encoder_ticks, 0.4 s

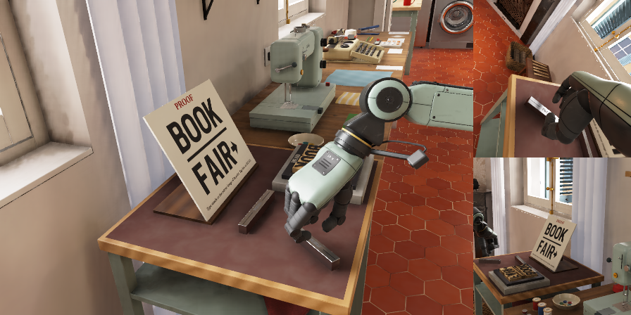R joints -1 9 89 19 -65 -45, 630 76 41, 10 -11 -99, 76 65 1, 15, tips 23 33 128, 23 81 131, 8 53 89, -13 48 79. Torso joints 740. Base. Camera 633 657 484, 20 -88 -44, -98 -19 -6
2040,2152,3061,2267,1312,1532,15,23,33,128,23,81,131,8,53,89,-13,48,79,740,0,0,2048

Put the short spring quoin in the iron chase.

2035,2155,3051,2266,1315,1530,14,23,33,128,23,81,131,8,53,89,-13,48,79,740,0,0,2048
